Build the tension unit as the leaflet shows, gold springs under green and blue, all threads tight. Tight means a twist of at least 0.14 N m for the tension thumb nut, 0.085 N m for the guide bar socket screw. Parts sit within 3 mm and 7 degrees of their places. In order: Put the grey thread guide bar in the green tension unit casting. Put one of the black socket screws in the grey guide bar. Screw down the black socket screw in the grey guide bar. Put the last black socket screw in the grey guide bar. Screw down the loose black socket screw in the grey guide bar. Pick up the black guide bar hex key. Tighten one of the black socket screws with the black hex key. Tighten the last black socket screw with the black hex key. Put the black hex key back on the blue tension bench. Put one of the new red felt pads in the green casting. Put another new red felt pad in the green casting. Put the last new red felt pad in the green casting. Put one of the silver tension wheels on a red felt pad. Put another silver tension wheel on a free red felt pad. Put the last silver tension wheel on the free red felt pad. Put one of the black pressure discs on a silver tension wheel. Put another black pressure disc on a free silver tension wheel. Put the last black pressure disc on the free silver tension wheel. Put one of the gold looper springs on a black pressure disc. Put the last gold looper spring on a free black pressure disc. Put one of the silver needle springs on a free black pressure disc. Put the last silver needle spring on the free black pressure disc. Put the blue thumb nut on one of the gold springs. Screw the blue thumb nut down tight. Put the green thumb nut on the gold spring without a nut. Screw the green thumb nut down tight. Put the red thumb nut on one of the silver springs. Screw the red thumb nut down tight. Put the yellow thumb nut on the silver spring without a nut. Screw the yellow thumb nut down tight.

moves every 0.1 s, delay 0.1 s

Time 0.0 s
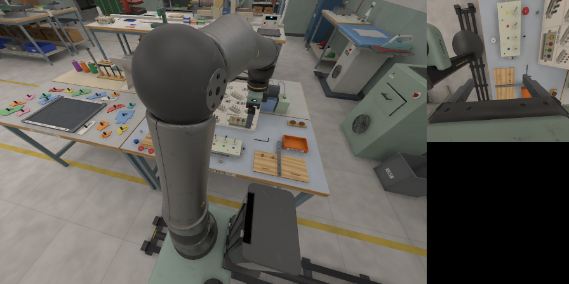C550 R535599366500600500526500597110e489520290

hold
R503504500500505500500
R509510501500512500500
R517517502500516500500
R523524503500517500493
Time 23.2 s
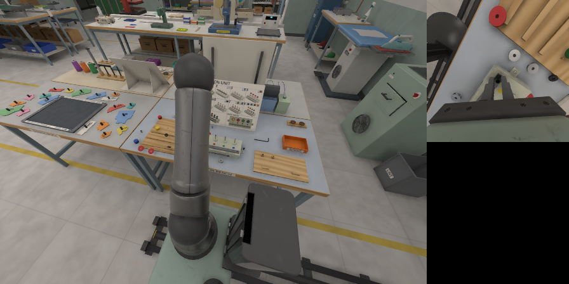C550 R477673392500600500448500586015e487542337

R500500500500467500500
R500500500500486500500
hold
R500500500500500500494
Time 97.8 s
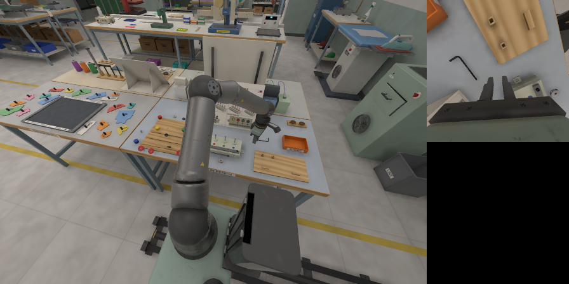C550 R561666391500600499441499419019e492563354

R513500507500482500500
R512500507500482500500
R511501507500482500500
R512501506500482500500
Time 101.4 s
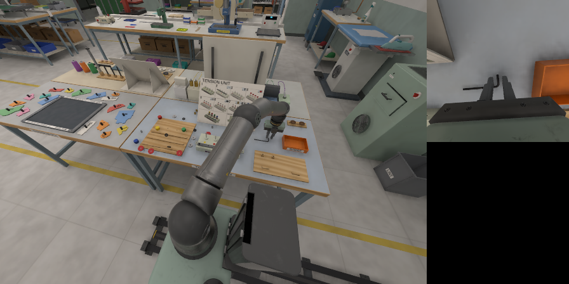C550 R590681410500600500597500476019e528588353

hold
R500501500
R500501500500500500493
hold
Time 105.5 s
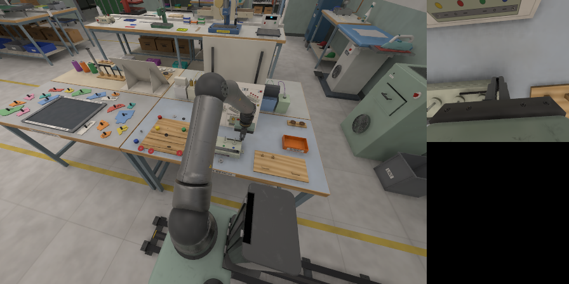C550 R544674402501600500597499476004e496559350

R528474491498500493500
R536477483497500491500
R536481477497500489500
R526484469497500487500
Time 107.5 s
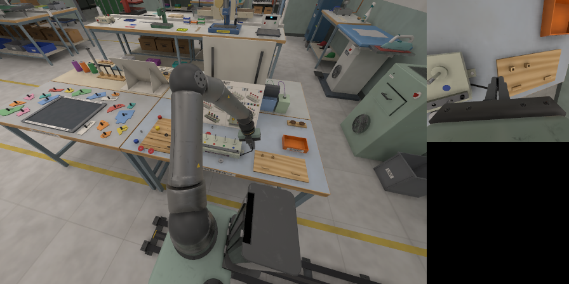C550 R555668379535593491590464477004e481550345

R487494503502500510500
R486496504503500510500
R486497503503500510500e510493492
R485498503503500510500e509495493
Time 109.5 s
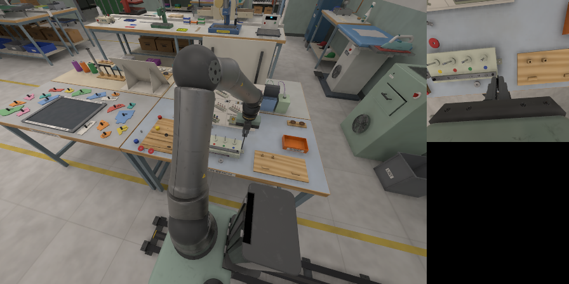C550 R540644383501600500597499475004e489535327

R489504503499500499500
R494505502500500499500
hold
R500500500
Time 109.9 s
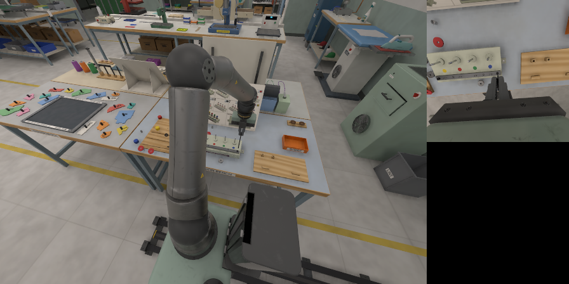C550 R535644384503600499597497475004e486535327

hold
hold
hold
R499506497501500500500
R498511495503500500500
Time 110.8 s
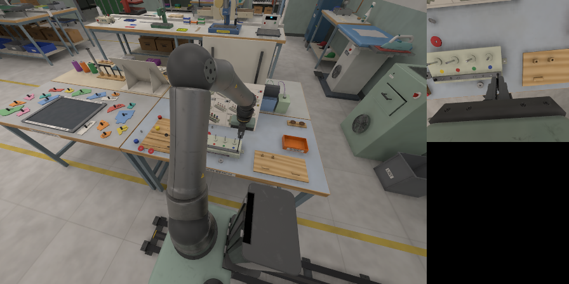C550 R535649383503600502597498475004e487535327

R500504500
R501503500500501500500
R502502499500508500500
R503502498500515500500
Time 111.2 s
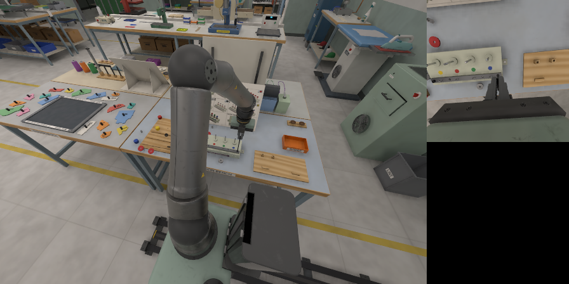C550 R535650383503600502597498475004e487535328

R503502498499518500500
R503502498499519500500
R503502497500519500500
R503502497500519500500
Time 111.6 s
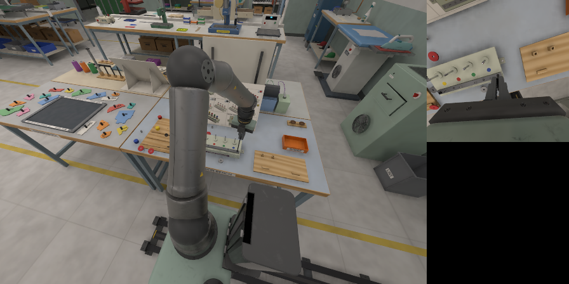C550 R536650382503600501587498451004e485536329

R503502497499519500500
R502502497499518500500
R501502498500511500500
R500502499500504500500
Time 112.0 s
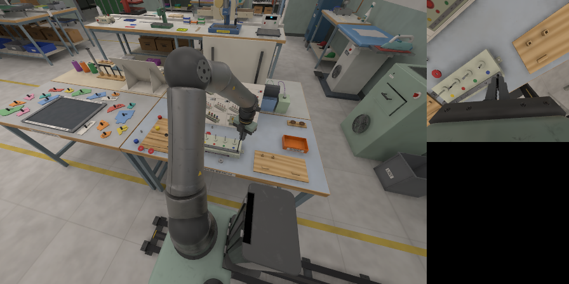C550 R538650381503600500571498429004e484537331

hold
hold
R500502498500508500500
R501502497500516500500
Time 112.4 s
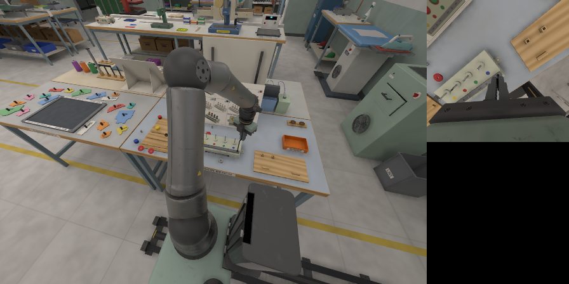C550 R538650381503600501568498427004e483537331

R501502496499518500500
R501502496499519500500
R501502496500519500500
R501501496500517501500
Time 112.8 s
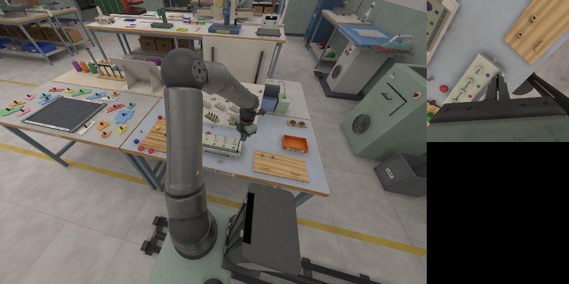C550 R539651380504600500547498412004e481538332

R501500497499511501500
hold
R499500500500501500500
hold
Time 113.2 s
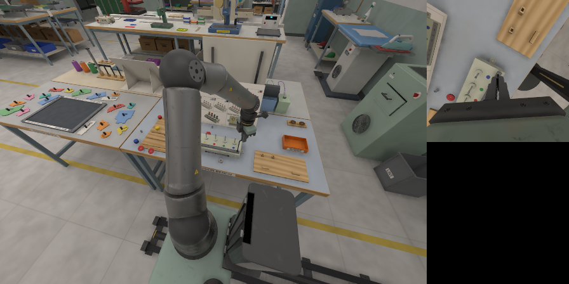C550 R539651379503600499532498405004e480539333

hold
R500500498500509500500
R501500496500516500500
R501500496499519501500
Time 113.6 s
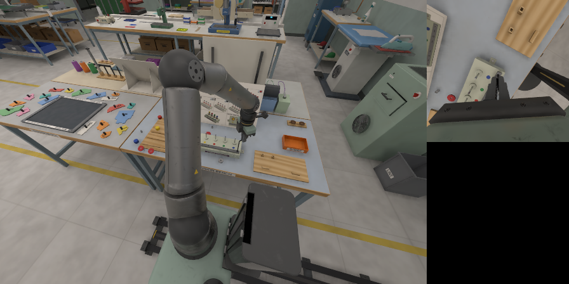C550 R539651379504600499527498404004e480539333

R501500496499520501500
R500500496500520500500
R500500496500518500500
R500500497500512500500
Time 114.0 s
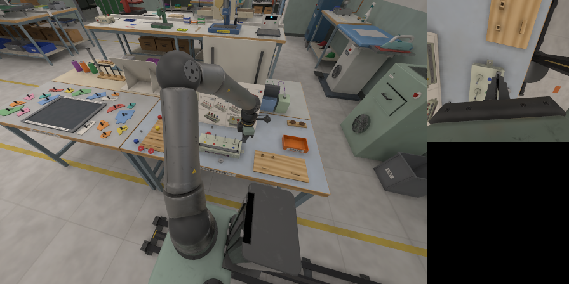C550 R539651377503600498504498400004e478540334

hold
hold
hold
R500500498500509500500
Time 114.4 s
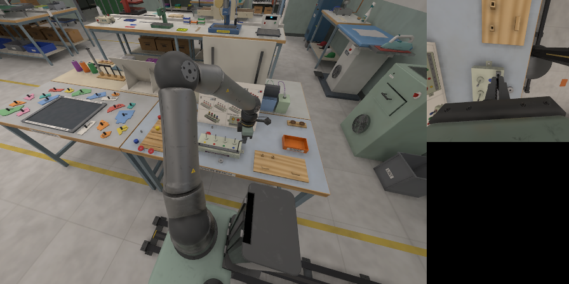C550 R539651376503600498491498400004e477541335

R499500496500517500500
R499500495499520500500
R498501495499521500500
R498501496500521500500
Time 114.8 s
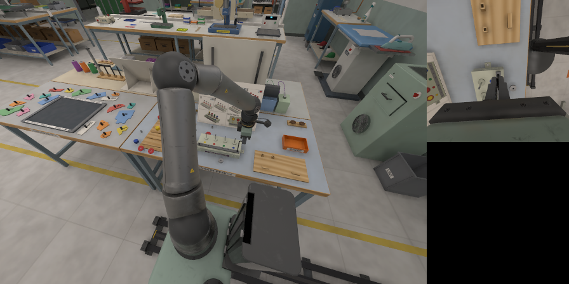C550 R539651375502600497473498404004e475541336

R498501496500519500500
R498501496499513501500
hold
R499501498
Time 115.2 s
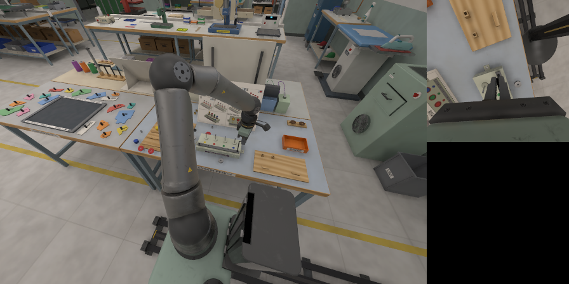C550 R539651374502600497452499412006e473542336

hold
R499501498500501500500
R499500499500496500500
R500500501499492500500
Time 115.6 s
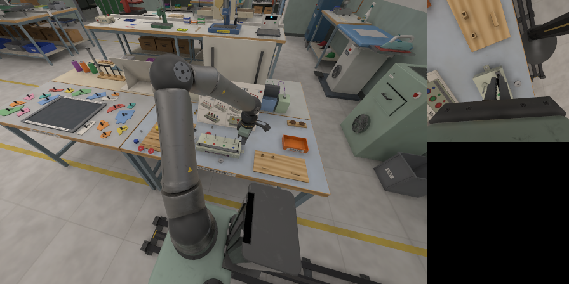C550 R539651374502600497451498413006e473542336

R500500502499490500500
R500499502500489500500
R499493502500490501500
R497485502500489501500
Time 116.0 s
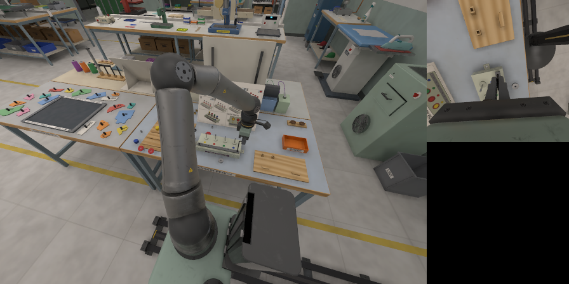C550 R539651375502600497464498407004e474542336

R490483504501486501500
R482485507501483500500
R475488510500482500500
R470491511499482500500
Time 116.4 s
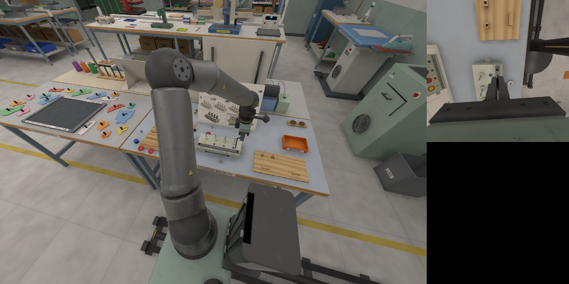C550 R534644377502600498485498401004e473537330

R469494512500481500500
R468496513500481500500
R468496512500482501500
R467497512500482501500
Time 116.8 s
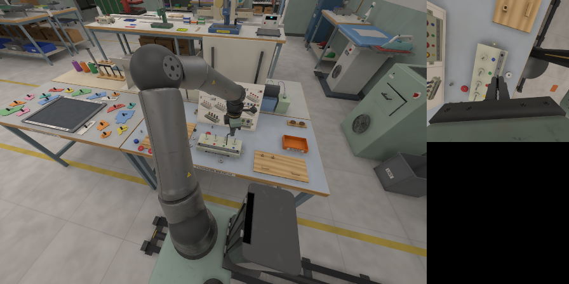C550 R521641382503600498513498401004e469535326

R469498512500482500500
R468499513500482500500
R468499513501481500500
R468499512501481500500
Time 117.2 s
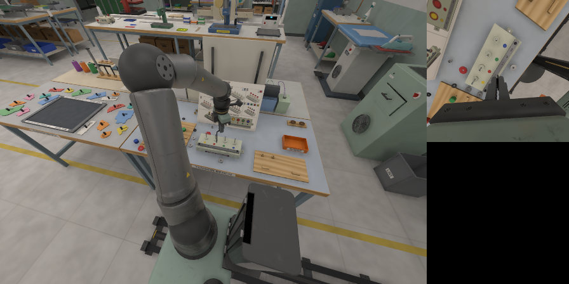C550 R507640388503600499540498408004e465534323

R468500512500482500500
R468501513500482500500
R469503512500482500500
R471504511500482500500
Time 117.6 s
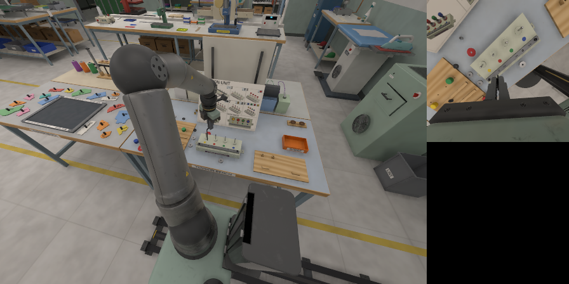C550 R495640392503600500561498421004e462534322

R476505510500482500500
R481505508500482500500
R488507505500481500500
R493507503500483500500
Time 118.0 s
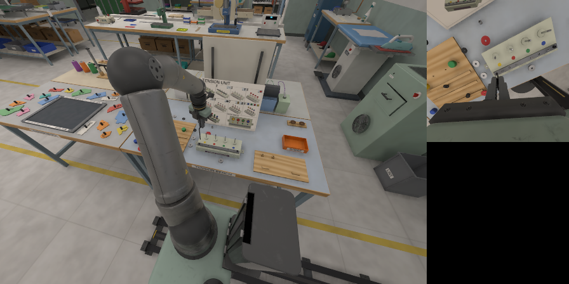C550 R482642398503600501583498444004e460535323

R497504501500490500500
hold
hold
hold
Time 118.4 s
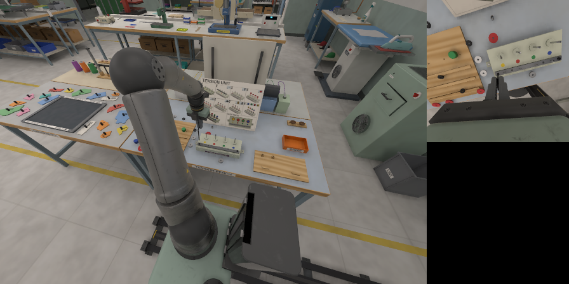C550 R480644398503600501591498459004e460536324

R500506497
R500512495499500500500
R499512497
R499510499
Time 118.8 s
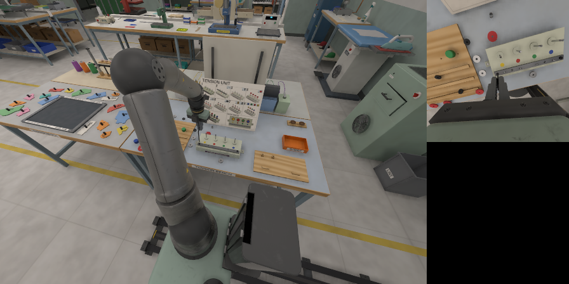C550 R480648397503600501591497459004e460536325

R500507499
R500505500
R500503500
R501502500500501500500
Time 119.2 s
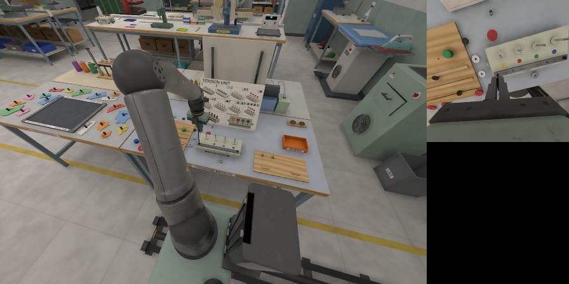C550 R480650397503600501591497459004e459537327

R502502499500508500500
R503502498500515500500
R503502498500518500500
R503501498500519500500
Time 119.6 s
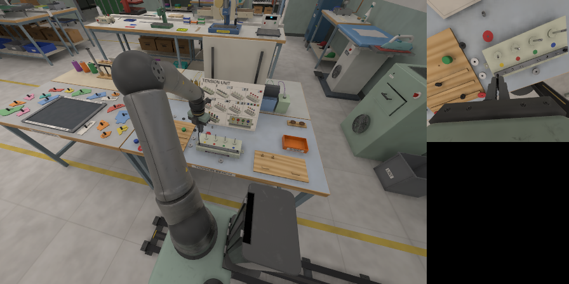C550 R481651396503600500584498445004e459538327

R503500497500519500500e490504500
R503500497500519500500
R503500497499519499500
R503500497499518500500
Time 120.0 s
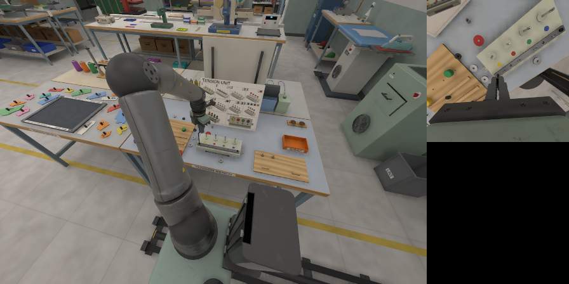C550 R482651395503600500565498424004e455539327

R502500498500512500500
hold
hold
R501500498500509500500
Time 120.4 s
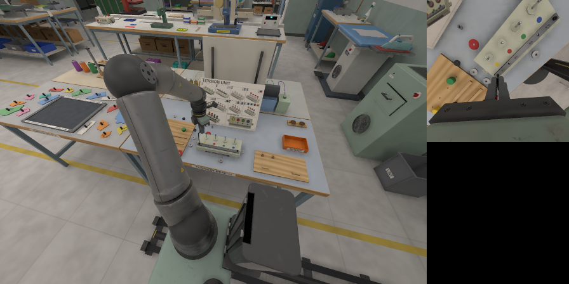C550 R482651395503600499555498416004e454539327

R502500497500517500500
R502500496499520500500
R502500496499520500500
R501500496500520500500
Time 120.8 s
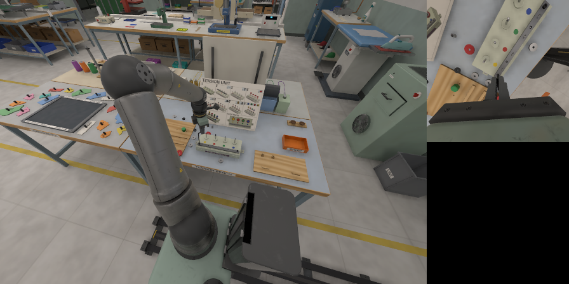C550 R483651394502600498535497406004e452540327

R501500496500519500500
R501500497499512500500
R501500498499506500500
hold
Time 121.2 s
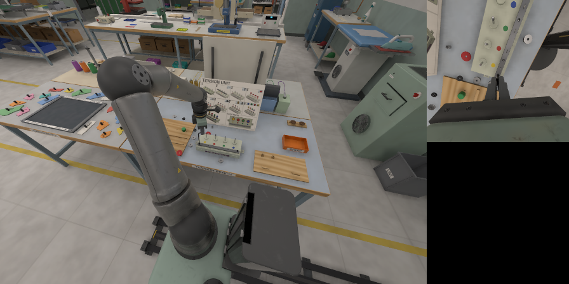C550 R483651393502600498517498401005e451540326

hold
R500500498500507500500
R501500497500513500500
R501500496500516500500
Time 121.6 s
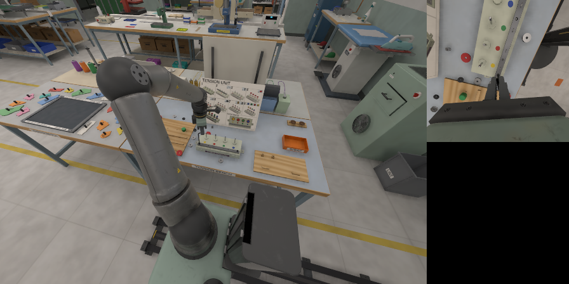C550 R483651392502600498510498401005e450540326

R501500496499515500500
R500500496499510500500
hold
hold
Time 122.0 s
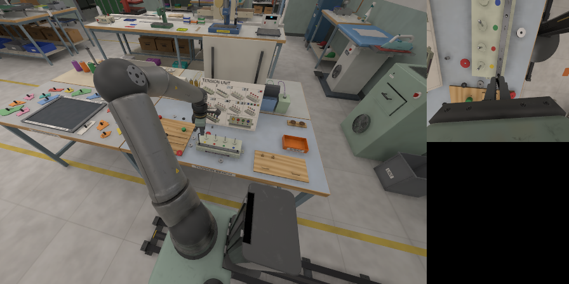C550 R483651391502600498495498400007e448541326

hold
R500500499499495500500
R500500500499489500500
R500500502499487500500
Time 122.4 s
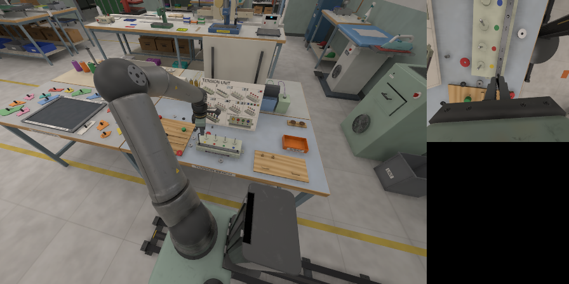C550 R483651392502600498501498400005e449541326

R501499502500487500500
R504493502500489500500
R510487501500490500500
R527488501500488500500
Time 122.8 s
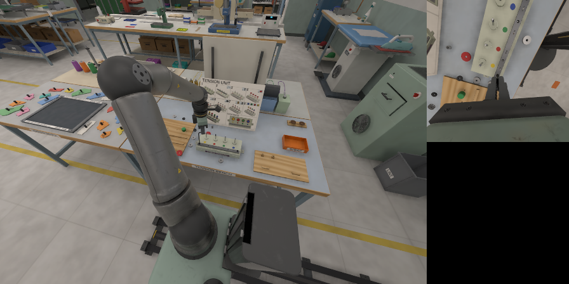C550 R485649392502600497519497402004e451540326

R542493502500485501500
R551497502500484501500
R554499501500483501500
R555501501500482500500
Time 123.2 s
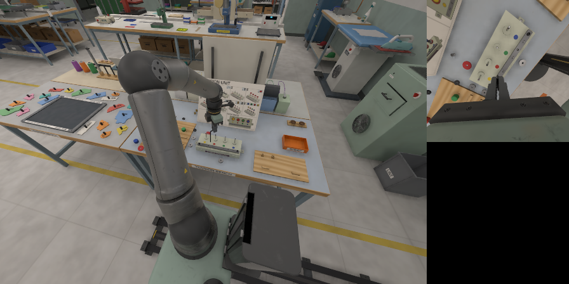C550 R503646393502600498541497409004e461538328

R555502502501482500500
R554502502501482501500
R555502502500482501500
R555503504500482500500
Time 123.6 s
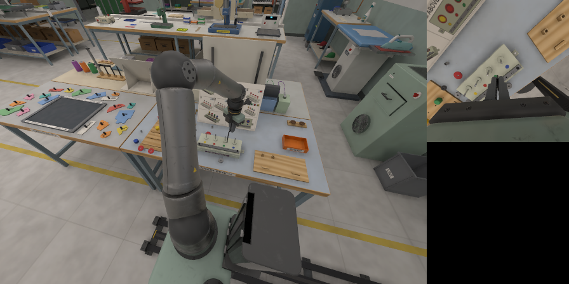C550 R528647393501600499564499423004e475540334

R554504506501482500500
R553505510501482500500
R551507516500482500500
R542511525500483500500
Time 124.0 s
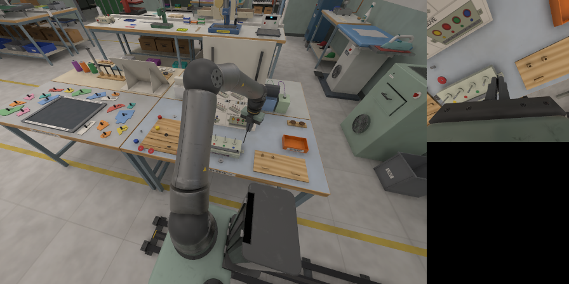C550 R548648396500600499581499441004e491547341

R533515532501483500500
R522519537501483500500
R514522536501484500500
R506522525501488500500
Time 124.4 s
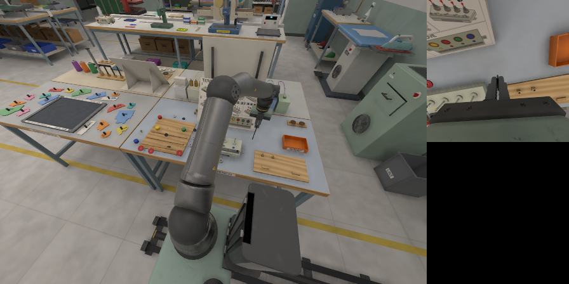C550 R564655409500600499593500464004e505561350

R502518511501493500500
R502511503501497500500
R505505500
R509501498
